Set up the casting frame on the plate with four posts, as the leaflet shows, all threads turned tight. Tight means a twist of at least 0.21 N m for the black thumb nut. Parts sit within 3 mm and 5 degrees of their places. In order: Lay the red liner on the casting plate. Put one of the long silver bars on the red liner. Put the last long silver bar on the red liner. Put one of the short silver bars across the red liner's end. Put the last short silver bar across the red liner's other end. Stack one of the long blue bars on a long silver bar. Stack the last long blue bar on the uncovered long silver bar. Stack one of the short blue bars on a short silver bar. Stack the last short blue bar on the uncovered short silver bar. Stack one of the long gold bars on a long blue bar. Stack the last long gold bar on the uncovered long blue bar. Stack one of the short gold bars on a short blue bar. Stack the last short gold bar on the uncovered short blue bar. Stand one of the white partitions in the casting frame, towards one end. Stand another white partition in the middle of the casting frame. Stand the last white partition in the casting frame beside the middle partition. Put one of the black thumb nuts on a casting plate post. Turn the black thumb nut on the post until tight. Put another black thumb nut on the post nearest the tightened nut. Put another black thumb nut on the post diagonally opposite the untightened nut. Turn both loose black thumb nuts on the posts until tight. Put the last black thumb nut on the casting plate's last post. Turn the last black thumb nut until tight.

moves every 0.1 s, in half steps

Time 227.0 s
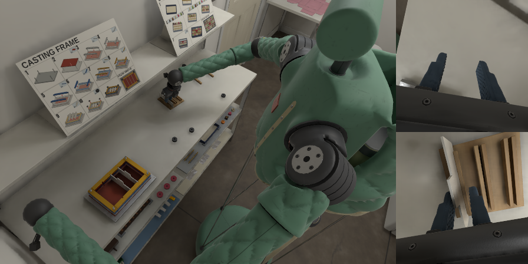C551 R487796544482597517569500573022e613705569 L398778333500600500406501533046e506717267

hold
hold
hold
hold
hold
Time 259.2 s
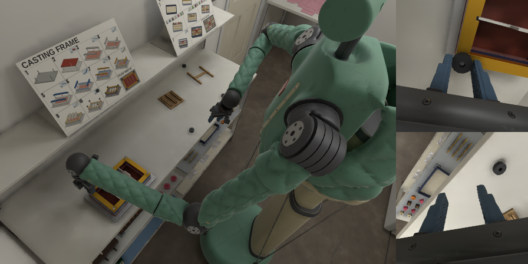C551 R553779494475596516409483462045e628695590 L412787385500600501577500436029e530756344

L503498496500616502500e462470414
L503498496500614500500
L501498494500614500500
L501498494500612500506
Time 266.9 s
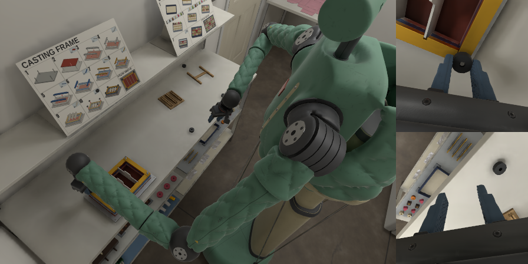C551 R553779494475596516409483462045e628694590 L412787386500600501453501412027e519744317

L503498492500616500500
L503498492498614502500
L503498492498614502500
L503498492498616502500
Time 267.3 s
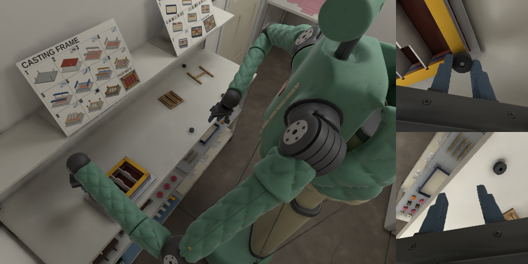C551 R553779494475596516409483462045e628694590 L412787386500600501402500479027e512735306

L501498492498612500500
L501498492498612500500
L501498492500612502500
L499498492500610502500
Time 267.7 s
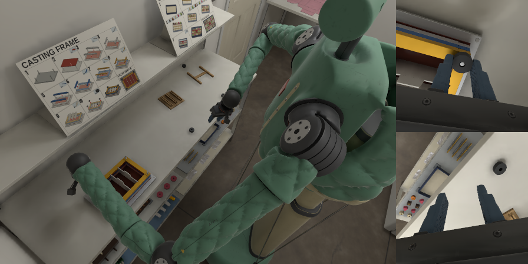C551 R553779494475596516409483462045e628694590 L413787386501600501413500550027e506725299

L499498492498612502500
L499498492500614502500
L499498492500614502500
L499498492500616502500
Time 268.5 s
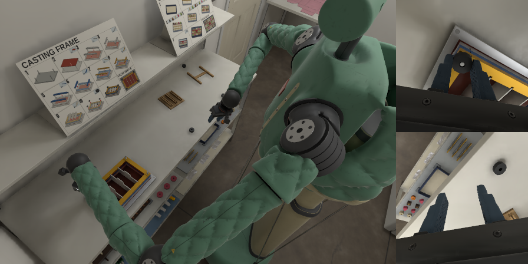C551 R553779494475596516409483462045e628694590 L413787385501600501530499596027e498713293

L499498494500500502512
hold
hold
hold
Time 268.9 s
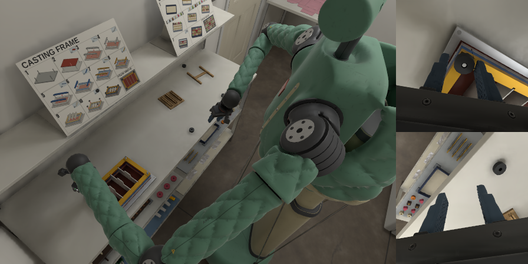C551 R553779494475596516409483462045e628694590 L412787385500600501529499596039e498713293

L502496500500492500500
L502496500500454500500
L502496500500412500500
L502498500500392500500
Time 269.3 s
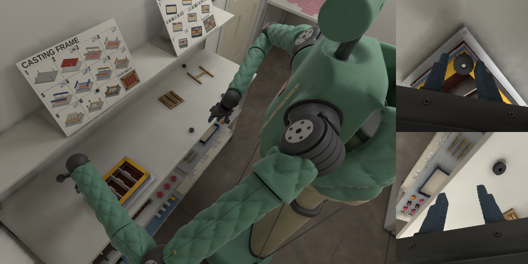C551 R553779494475596516409483462045e628694590 L412787385500600501486499599039e500716294

L502498498500388500500
L502498498498388500500e520544534
L502498500498388500500
L502500498500388500500
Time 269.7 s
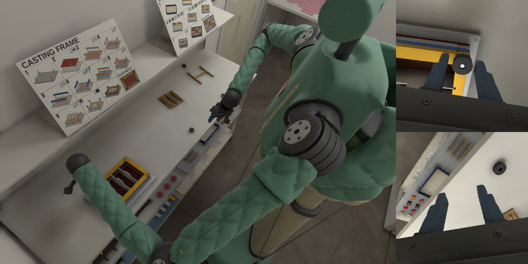C551 R553779494475596516409483462045e628694590 L412787385500600501416500554039e505724299

L502498498500388500500
L502498498498388500500
L502498500498388500500
L500498498500390500500
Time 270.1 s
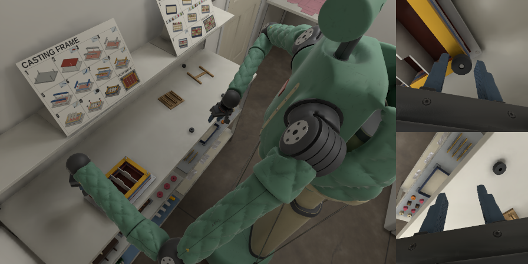C551 R553779494475596516409483462045e628694590 L412787385500600501404501473039e511733305

L500498498500388500500
L502498498498388500500
L502498500498390500500
L502498498500390500500
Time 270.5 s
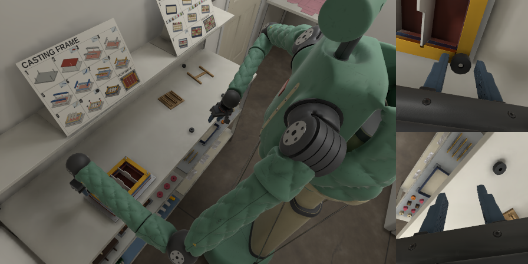C551 R553779494475596516409483462045e628694590 L412787385501600501447501415039e517742315

L502498498500390500500e526540572
L502498498498388500500
L500498500498388500500
L500498498498388500500
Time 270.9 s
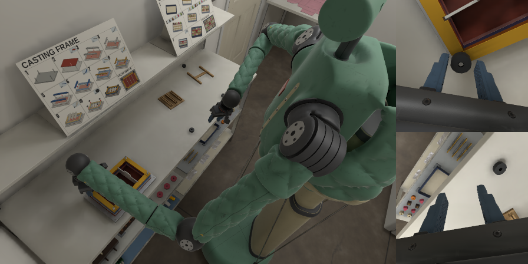C551 R553779494475596516409483462045e628694590 L412787385501600501539501408039e525751329

L502498498498390502500
L502498498498388502500
L500498500500390500500
L500496500500390500500
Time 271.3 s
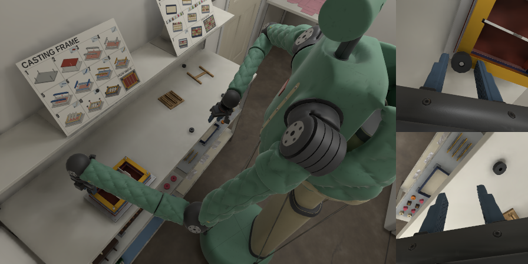C551 R553779494475596516409483462045e628695590 L412787385501600501595500468039e531757347

L500496500498388500500e511506591
L500498498498388500500
L500498498498396502496
L500496500498434502500
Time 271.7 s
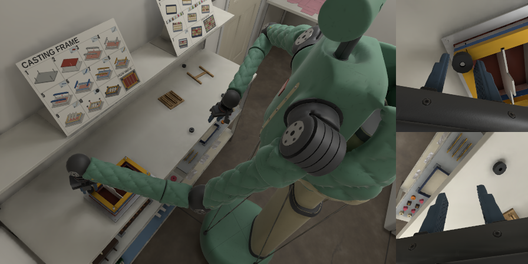C551 R553779494475596516409483462045e628695590 L413788385501600501590499543035e535758367

L500494500498478502496
L499496496500498500496
L501498496500500500496
L500496498500500502496
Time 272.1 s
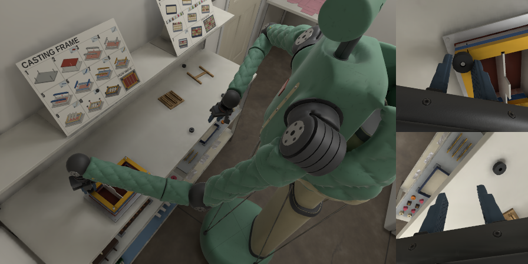C551 R553779494475596516409483462045e628695590 L413787385501600500588499547028e535758369

L500496500500502502496
L500496498500502500496
hold
hold
L500496498500508500500
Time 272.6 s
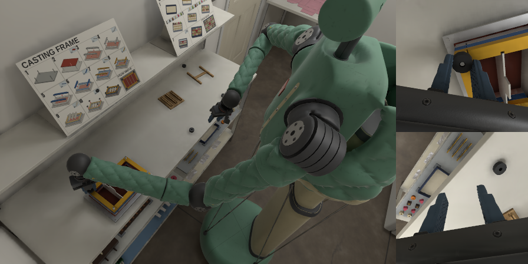C551 R553779494475596516409483462045e628695590 L413787385500600500589500546027e536758369

L498496498500546500500e483494458
L498496498500588500500
L500496498500608500500
L500496498500614500500
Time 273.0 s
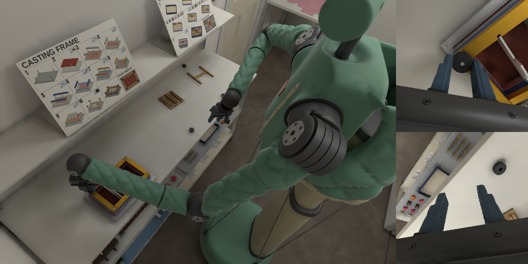C551 R553779494475596516409483462045e627695590 L412787385500600500600500494027e533758356

L502496498502614500500e467482409
L502496498502614502500
L502496498500612502500
L504496499500616500500
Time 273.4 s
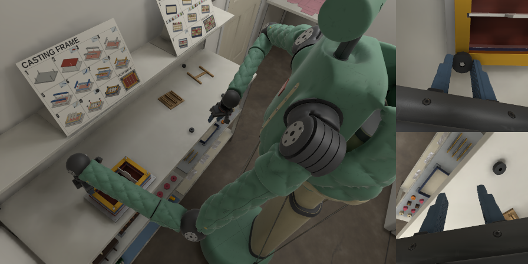C551 R553779494475596516409483462045e628694590 L412787385500600501569501428027e528754337

L505496497500614500500
L505496497500614500500
L505496497500614500500
L505496495500612500500
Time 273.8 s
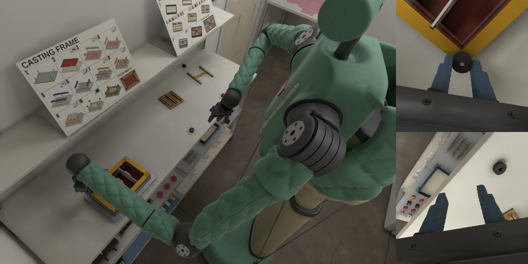C551 R553779494475596516409483462045e628694590 L412787386500600501482501402027e521747321

L505496495498614500500
L505496493498614500500
L505498493498612500500
L503498492498614500500
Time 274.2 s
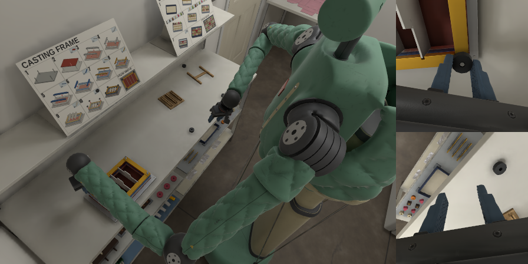C551 R553779494475596516409483462045e628694590 L412787386500600501414501448027e514738309

L503498492498614500500
L503498492498614502500
L502498490500614502500
L502498490500616502500
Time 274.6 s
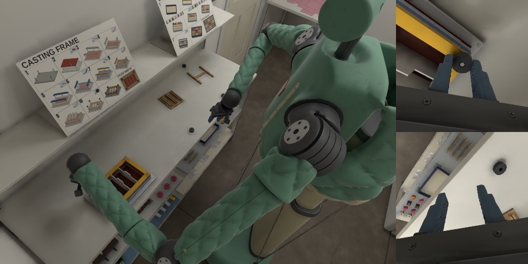C551 R553779494475596516409483462045e628694590 L412788386500600501402500519027e508728301

L500498490498616502500
L499498492498616502500
L499498492498612502500
L499498492498612502500
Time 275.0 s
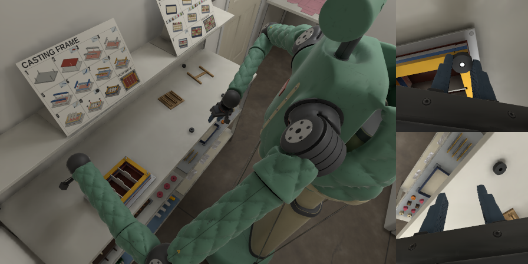C551 R553779494475596516409483462045e628694590 L413788386501600501460499591027e502719296

L499498492500612502500
L497498493500604502500
L497498493500566502500
L499496494500524502500
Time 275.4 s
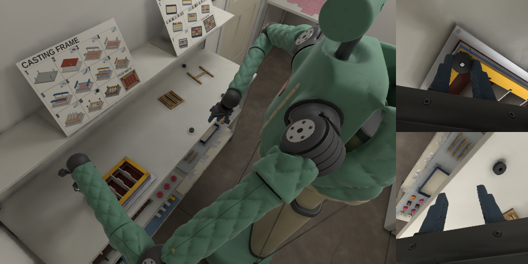C551 R553779494475596516409483462045e628694590 L413788385501600501525499597027e498713294

hold
hold
L499496496500500502512
hold
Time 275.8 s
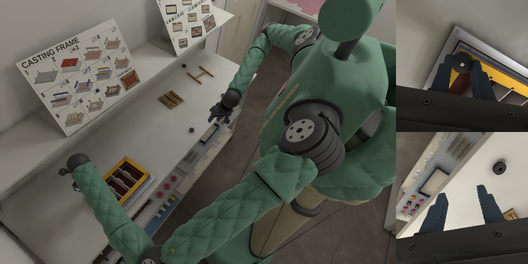C551 R553779494475596516409483462045e628694590 L413788385501600501529499596027e498713293

hold
L500498498
L502498498500492500500
L502498498500454500500
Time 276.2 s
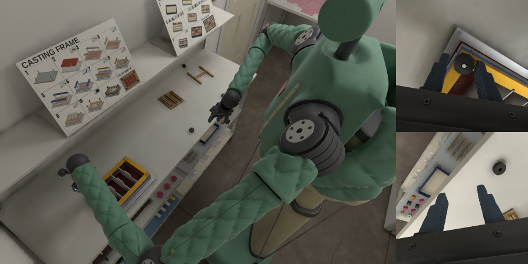C551 R553779494475596516409483462045e628694590 L412788385500600500529500596039e498713293

L502498500500412500500
L502498500500392500500
L502498498500386500500e519544530
L502498498500386500500
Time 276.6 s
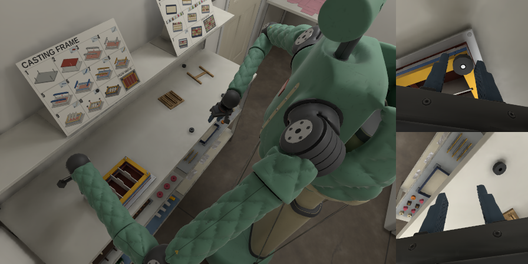C551 R553779494475596516409483462045e628694590 L412787385500600501455500589039e502720296

L502498498500384500500
L502496498498386500500
L502498500498388500500
L500498498500388500500
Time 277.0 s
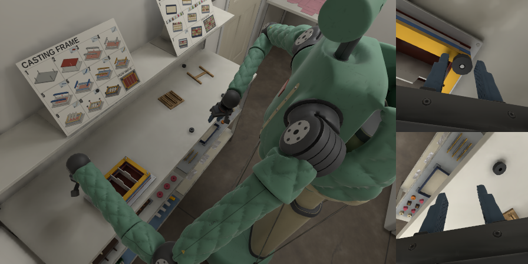C551 R553779494475596516409483462045e628695590 L412787385500600500406500533039e508728301

L502498498500388500500
L502498498500388500500
L502498498498386500500
L502498498498386500500e526544561
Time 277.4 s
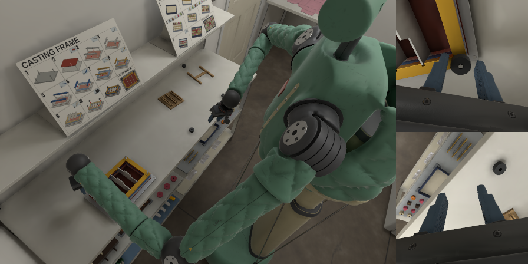C551 R553779494475596516409483462045e628695590 L412787385500600501413501451039e514737309

L502498500500386500500
L502500500500388500500
L500498500500388500500
L502498498498388500500
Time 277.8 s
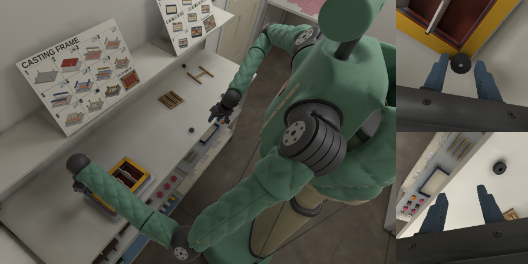C551 R553779494475596516409483462045e628694590 L412788385500600501490501401039e521747321

L502498498498384500500
L502498498500384500500
L500498498500386500500
L500496498498386500500
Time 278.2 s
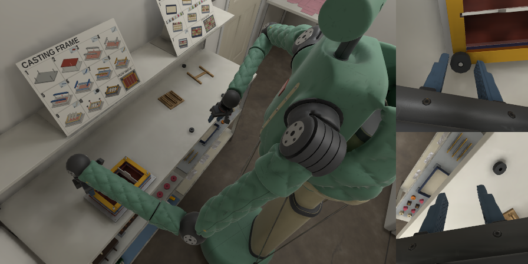C551 R553779494475596516409483462045e628695590 L412788385500600501561501421039e528754338

L500498500498396500496
L502498500498434502500
hold
L501498496500498500496
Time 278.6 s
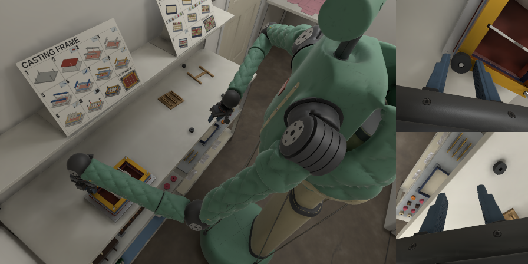C551 R553779494475596516409483462045e628695590 L413788385500600500596500471035e532757350

hold
L500498498500500500496
hold
L502496498500500500496
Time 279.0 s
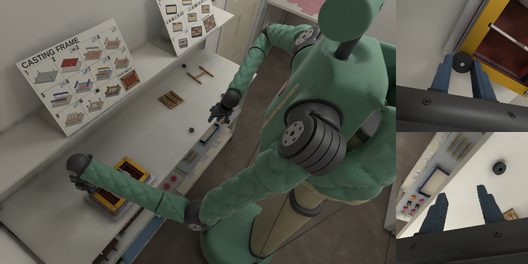C551 R553779494475596516409483462045e628695590 L412788385500600500596500471028e531757350

hold
hold
L502496498500508500500
L502496498500546500500
L502496498500586500500
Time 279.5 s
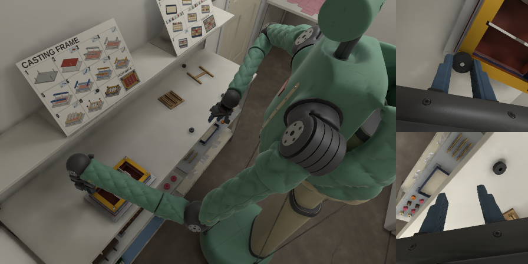C551 R553779494475596516409483462045e628695590 L412788385500600500594500465027e531756347

L502496498500604500500e465474421
L505496497500606500500
L505496497500608500500
L505496497500610500500
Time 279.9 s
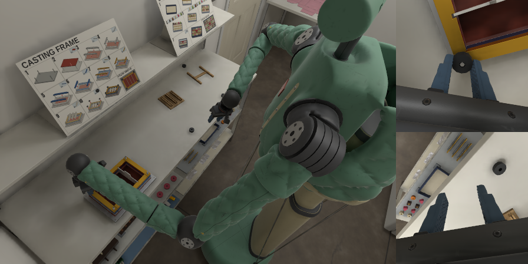C551 R553779494475596516409483462045e628695590 L412788385500600501535500406027e525751330

L505496497500610500500
L505496495500608500500
L505496495500608500500
L505496495498610500500
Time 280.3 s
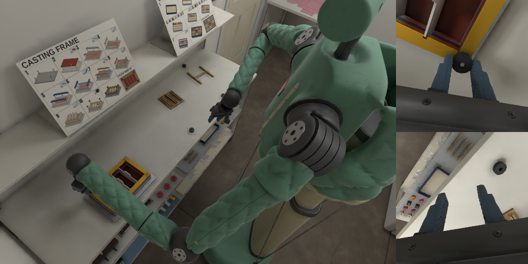C551 R553779494475596516409483462045e628694590 L412788386500600501465501406027e518744316

L505496493498606500500
L503496492498606500500
L503498492498606500500
L503498492498610500500
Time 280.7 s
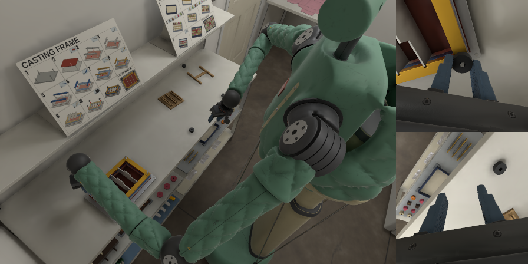C551 R553779494475596516409483462045e628695590 L412788386500600501405500468027e512735306

L504498490498608500500
L502498490498610502500
L502498490500606502500
L500498490500606502500
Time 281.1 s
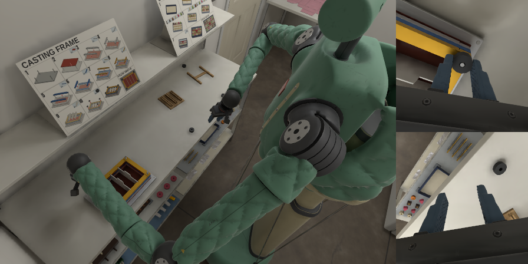C551 R553779494475596516409483462045e628695590 L413788386500600501411500546027e506726300

L499498492498610502500
L499498492498600502500
L499498492498562502500
L499496492500524502500
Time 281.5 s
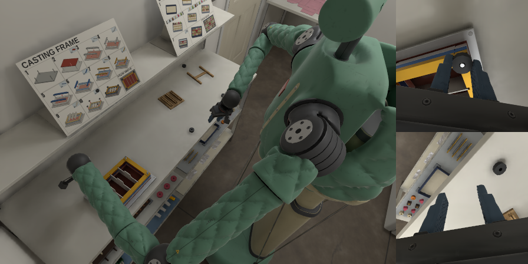C551 R553779494475596516409483462045e628695590 L413788386500600501458499591028e502719296

hold
hold
L501496494498536500500
L501496494498564500500
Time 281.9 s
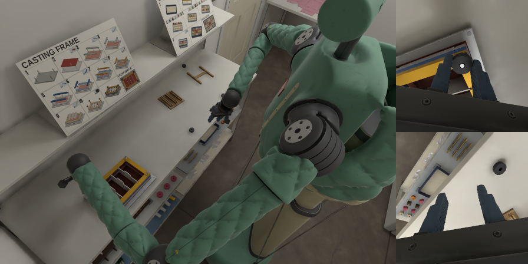C551 R553779494475596516409483462045e628695590 L412788385500600501469499595029e501718295

L501496494500548500500
L501498494500518500506
hold
hold
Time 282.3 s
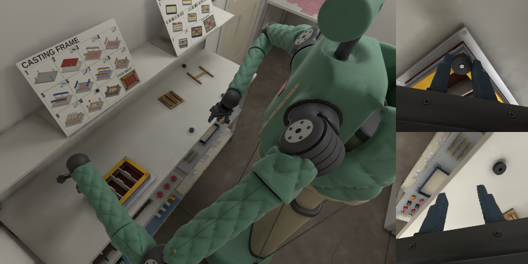C551 R553779494475596516409483462045e628695590 L412788386500600501489499599029e500716294

hold
hold
R511498494 L503496494500502500510
R525498486 L503496494500502500507
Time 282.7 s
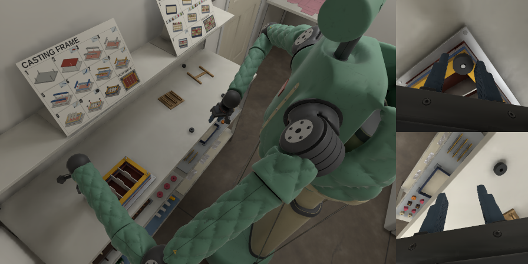C551 R554779493475596516409483462045e628695590 L413788385500600501490499599039e500716294

R540498479
R553498473 L500494498500500500504
R560498470 L502486500
R558498469 L506476503500500500512
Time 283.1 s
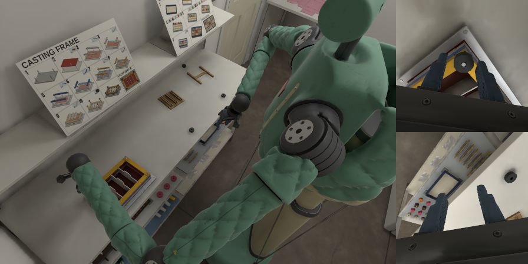C551 R566779488475596516409483462045e632697589 L413786385500600501490499599048e500716294

R547498478 L518470515500498500500
R531498483 L533468530498496500500
R514498492 L553472548498494500500
R507500497 L568476563500494500500
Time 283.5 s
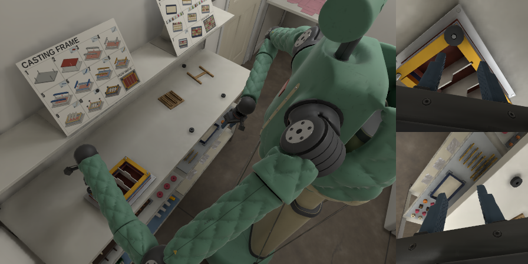C551 R571779485475596516409483462045e634699588 L421780393500600500486500599048e500716294

L584486579500492500500
R502498498 L592494587498490500500
L600500592498490500500e511544553
L596500588500490500500
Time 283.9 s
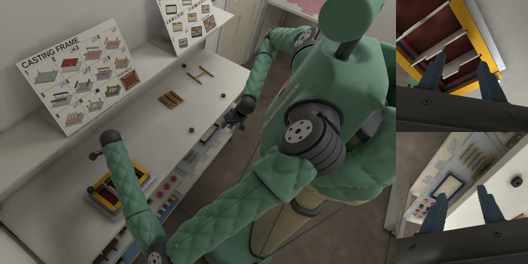C551 R571779485475596516409483462045e634699588 L441779412500600499479501598048e502723301

L598500592500490500500
L598502590500490500500
L598504590500490500500
L596508590500490500500
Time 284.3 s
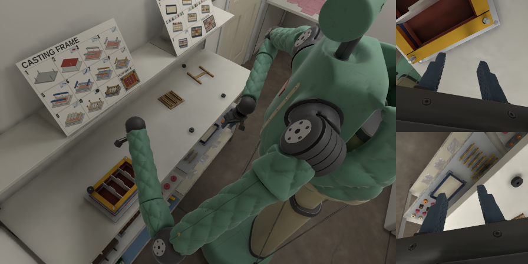C551 R571779485475596516409483462045e634699588 L459780430499600499473501596048e505732313

L598512590500490498500
L594514587500490498500e527546578
L596516590502490500500e532548583
L598520590502490500500
